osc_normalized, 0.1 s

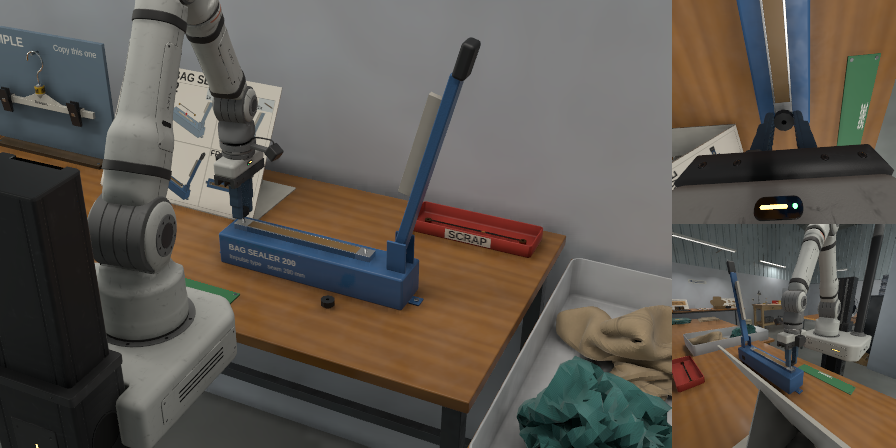R 471 59 911, -1 -1 -100, -100 3 1, 25. Base. Camera -928 -828 1803, 78 38 -49, 43 -90 -1

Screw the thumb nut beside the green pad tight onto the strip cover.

[-0.004, -0.002, -0.010, 0.000, 0.000, -0.007, 0.72, 0.000, 0.000, 0.000]
